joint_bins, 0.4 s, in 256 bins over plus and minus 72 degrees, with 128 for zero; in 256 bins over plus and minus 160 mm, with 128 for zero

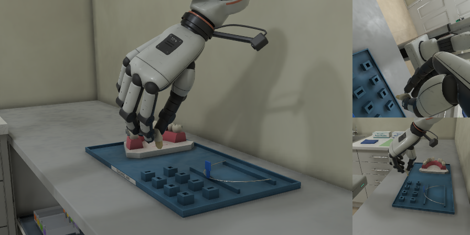R joints 8 27 75 -56 153 86, 538 -27 980, 0 43 -90, -97 -22 -11, 11, tips 21 51 177, 30 83 179, 6 83 178, -17 78 173, -39 81 155. Torso joints 406. Base. Camera 153 -773 1159, 49 85 -19, 86 -51 -2

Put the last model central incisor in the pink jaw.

113 120 135 128 96 106 0 128 128 128 128 128 128 128 128 128 128 128 128 128 128 128 128 128 128 128
